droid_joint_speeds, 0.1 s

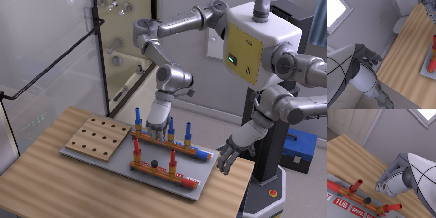R joints 93 20 -76 92 61 -67 63, 646 195 230, 0 0 -100, 82 57 0, 0, tips 18 46 134, 20 56 136, 7 48 72, -11 45 64. L joints 21 108 -12 106 -83 59 -159, 524 457 304, 0 0 -100, -100 0 0, 104, tips 9 10 133, 25 -112 135, 6 -113 135, -11 -113 131. Torso joints 703. Base. Camera 1162 1071 1230, -39 -66 -64, -86 52 0

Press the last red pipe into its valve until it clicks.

[-0.15, 0.36, 0.07, -0.04, 0.13, 0.15, -0.44, 1.00, 0.000, 0.000, 0.000, -0.002, 0.001, 0.012, 0.000, 0.009, -0.007, 0.000, 0.000, 0.000, -0.03, 0.04, 0.00, 0.00, 0.04, -0.05, -0.02, 0.00, 0.000, 0.000, 0.000, 0.000, 0.000, 0.000, 0.000, 0.000, 0.000, 0.000, 0.000, 0.000, 0.000, 0.000, 0.000, 0.00]
